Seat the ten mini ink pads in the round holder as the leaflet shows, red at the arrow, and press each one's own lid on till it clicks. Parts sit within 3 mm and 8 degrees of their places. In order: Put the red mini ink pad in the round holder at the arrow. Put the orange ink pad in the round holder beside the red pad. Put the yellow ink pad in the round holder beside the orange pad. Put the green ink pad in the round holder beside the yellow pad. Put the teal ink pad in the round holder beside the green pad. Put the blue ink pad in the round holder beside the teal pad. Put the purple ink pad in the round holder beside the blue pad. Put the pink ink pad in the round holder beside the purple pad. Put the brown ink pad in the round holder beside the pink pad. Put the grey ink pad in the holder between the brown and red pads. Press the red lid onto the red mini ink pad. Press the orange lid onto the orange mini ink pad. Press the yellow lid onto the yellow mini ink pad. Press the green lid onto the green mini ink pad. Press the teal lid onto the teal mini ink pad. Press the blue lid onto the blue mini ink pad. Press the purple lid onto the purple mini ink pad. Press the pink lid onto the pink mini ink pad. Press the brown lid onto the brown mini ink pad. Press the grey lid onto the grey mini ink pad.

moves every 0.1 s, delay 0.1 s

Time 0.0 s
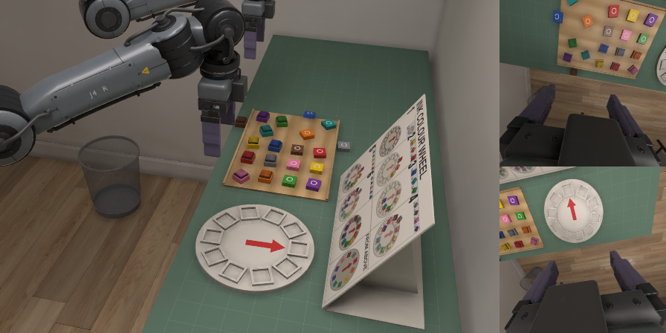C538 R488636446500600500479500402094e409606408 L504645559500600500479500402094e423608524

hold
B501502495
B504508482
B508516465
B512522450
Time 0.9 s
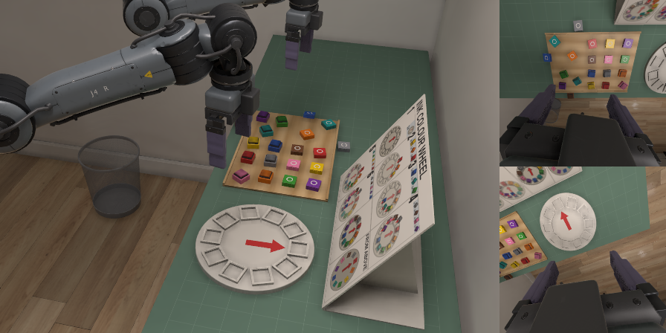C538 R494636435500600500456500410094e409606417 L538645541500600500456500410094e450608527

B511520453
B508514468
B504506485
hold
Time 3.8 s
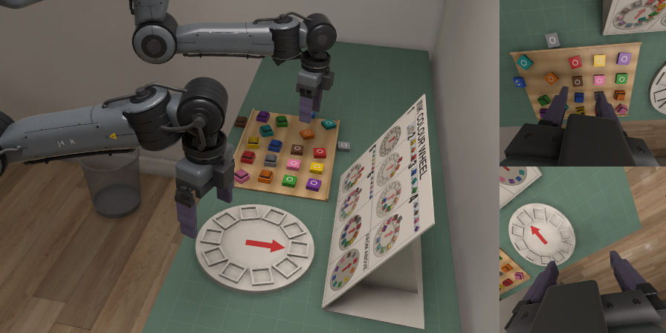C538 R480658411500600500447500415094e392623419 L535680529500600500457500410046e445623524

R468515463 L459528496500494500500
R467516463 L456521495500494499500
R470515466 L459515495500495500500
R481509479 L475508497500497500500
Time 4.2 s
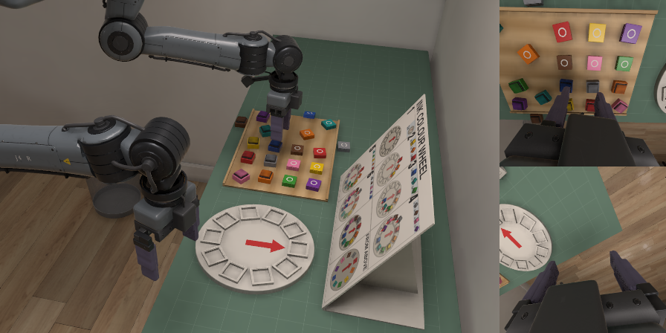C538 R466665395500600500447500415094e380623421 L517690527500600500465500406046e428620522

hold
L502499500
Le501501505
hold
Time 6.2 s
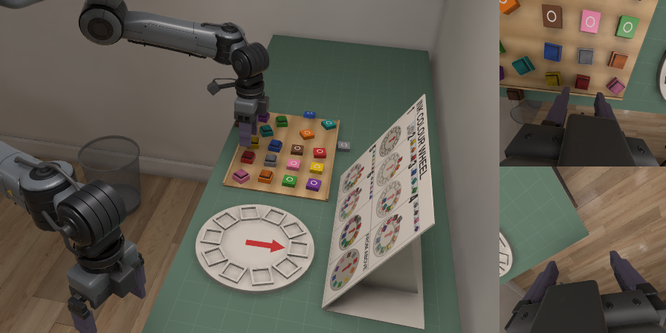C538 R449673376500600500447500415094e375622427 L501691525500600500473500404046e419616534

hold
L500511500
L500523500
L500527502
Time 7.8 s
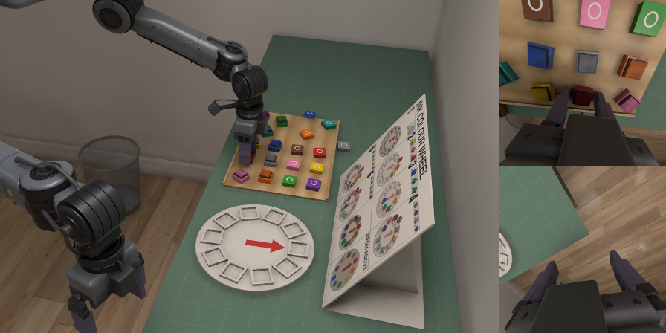C538 R449673376500600500447500415094e375622427 L501706525500600500473500404046e425615548

hold
hold
hold
hold
L500490500
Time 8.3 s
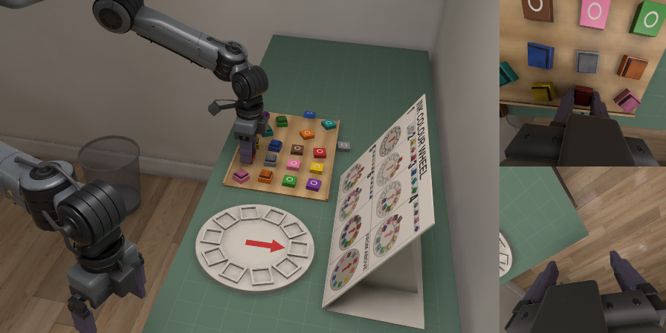C538 R449673376500600500447500415094e375622427 L501706525500600500473500404031e425615548

L501479497
L504474486
L508475473500499500500
L513482461500498500500
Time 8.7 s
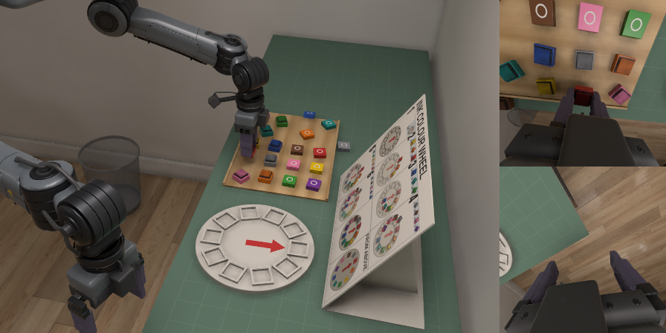C538 R449673376500600500447500415094e375622427 L503697521500600500473500404031e423617540

L515491455
L516496453500499500500
L515499452
L515500452499498500500
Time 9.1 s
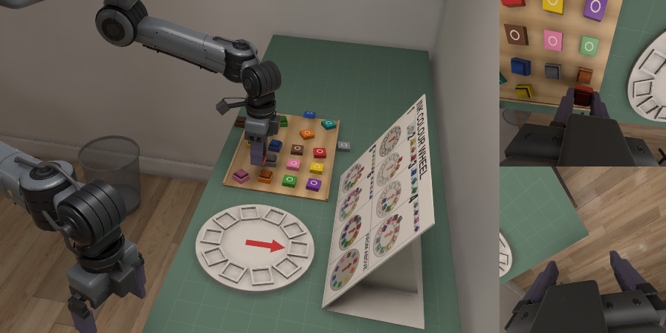C538 R449673376500600500447500415094e375622427 L509693501500600500475500403031e433620537

L516500452
L516500452500499500500
L515500452500499500500
L515500452499498500500
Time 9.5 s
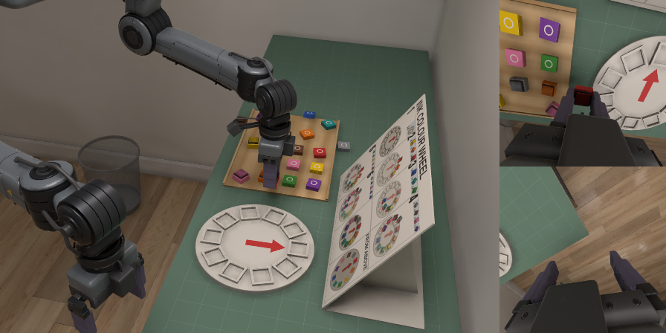C538 R449673376500600500447500415094e375622427 L517693480500600501477501403031e448623530

L515500451
L516500452500499500500
L515502453500498500500
L514506457
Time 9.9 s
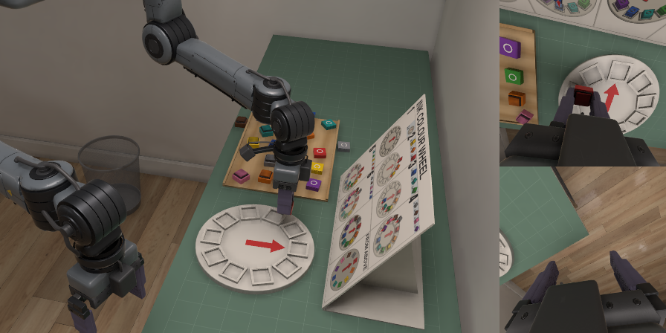C538 R449673376500600500447500415094e375622427 L524693459500600500479500402031e462622518

L512509462
L508511475500499499500
L504512487
R499500501 L501509496499499500500
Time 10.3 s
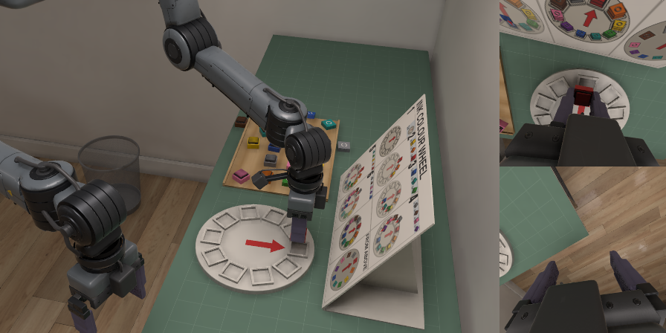C538 R449673376500600500447500415094e375622427 L528698445500600501481501402031e471619509

L500503499
hold
hold
L500505500
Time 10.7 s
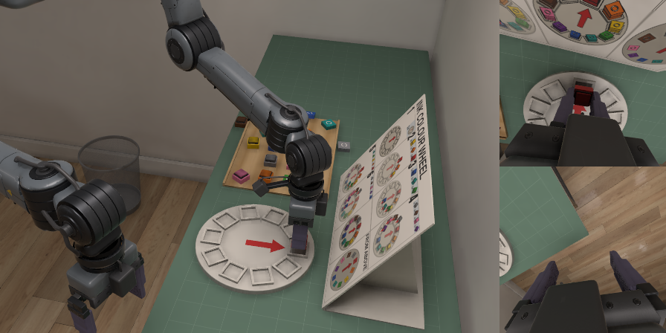C538 R449673376500600500447500415094e375622427 L529699444500600500482500402031e471619509

L500510500
L500510499
L500507499
L499506500
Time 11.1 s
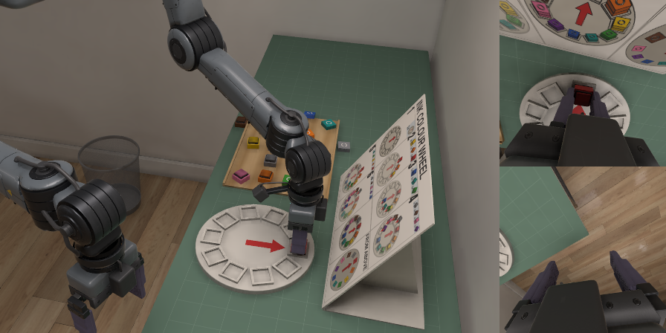C538 R449673376500600500447500415094e375622427 L529703444500600500482500402031e473619508

L499505500
hold
L500501500
hold
hold
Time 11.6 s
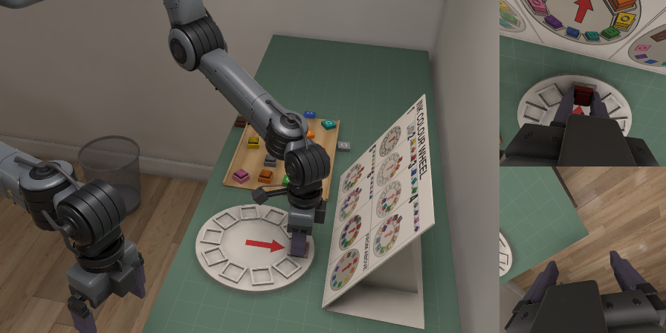C538 R449673376500600500447500415094e375622427 L528704444500600500482500402031e473619508

L500501500500500500515
hold
hold
L500500500
L500500500
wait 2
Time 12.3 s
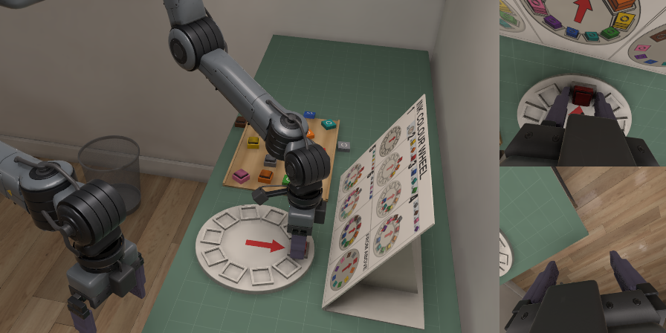C538 R449673376500600500447500415094e375622427 L528704444500600500482500402046e473619508

hold
L500490501
L499481504
L496480517500501500500
L492483531500502500500
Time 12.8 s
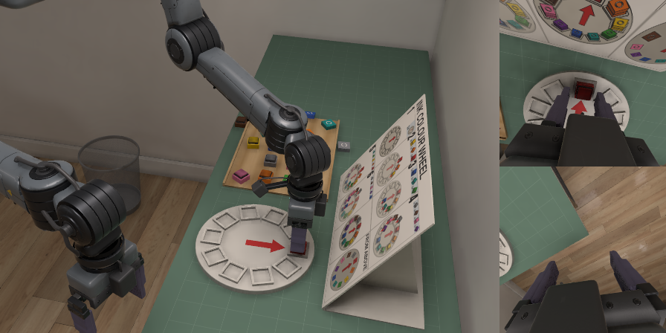C538 R449673376500600500447500415094e375622427 L528698447500600500481500402046e469620512

L489490542500502500500
L489496546500502500500
L489499547500502500500
L489500547501502500500
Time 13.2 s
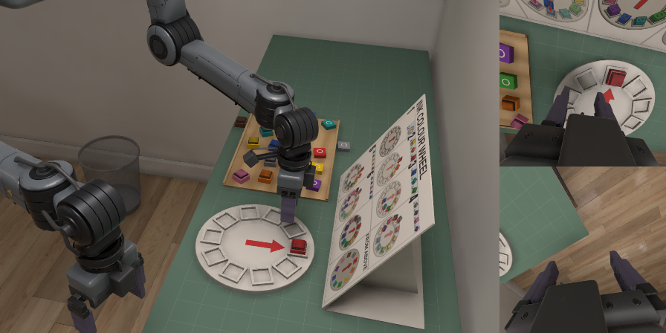C538 R449673376500600500447500415094e375622427 L523695466500600499478499402046e456623524

L488501547501502500500
L488500547500502500500e475498521
L488501547500502501500e475497518
L490501546501502500500e475496514
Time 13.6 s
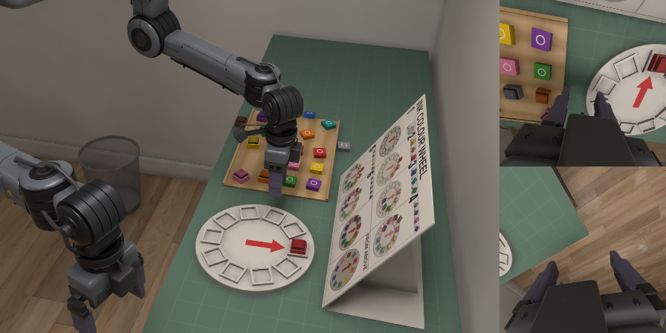C538 R449673376500600500447500415094e375622427 L517695487500600500475500403046e444622533

L490502542500502500500e476496512
L490504537500502500500
L493505528
L496505517501501500500
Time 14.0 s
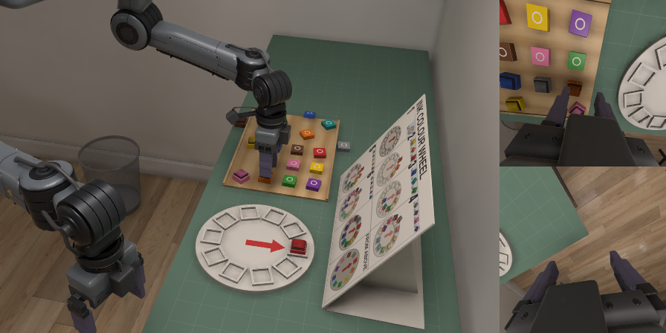C538 R449673376500600500447500415094e375622427 L513696503500600500473500404046e436620538

L498504508
hold
hold
hold
L500510499
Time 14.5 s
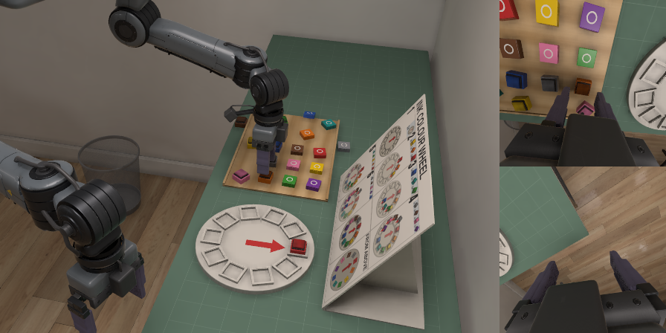C538 R449673376500600500447500415094e375622427 L512697505500600500472500404046e435620540

L500520500
L501520501
L501514500
L500507500
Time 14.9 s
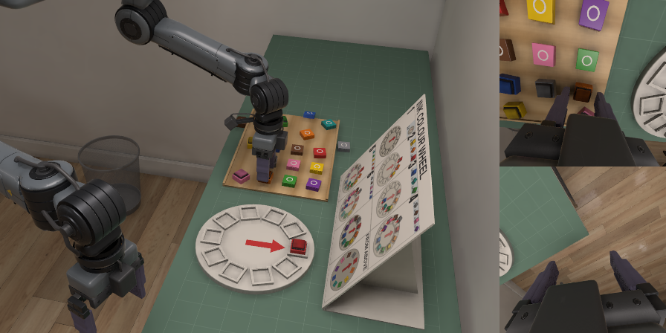C538 R449673376500600500447500415094e375622427 L513705505500600501472501404046e439620544

L499502500
hold
L500500500500500500474
hold
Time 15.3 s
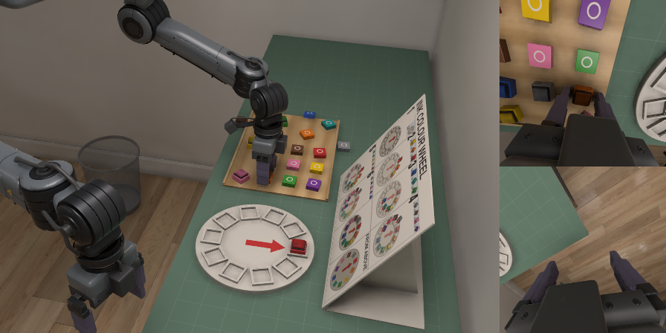C538 R449673376500600500447500415094e375622427 L512706505500600500472501404046e439620544

L500501500
hold
L500500500
hold
hold
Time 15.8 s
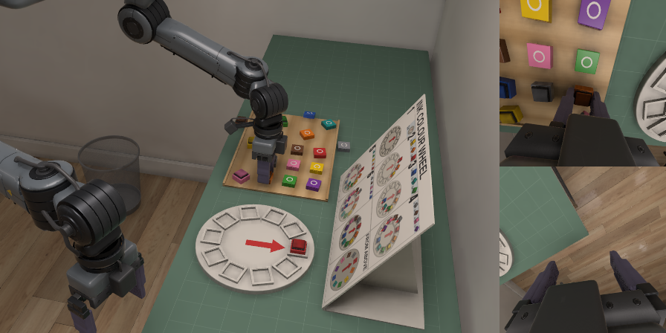C538 R449673376500600500447500415094e375622427 L512706505500600500472501404031e440620544

hold
L500489500
L500479497499501500500
L501474485500504500500
L503474471500507501500
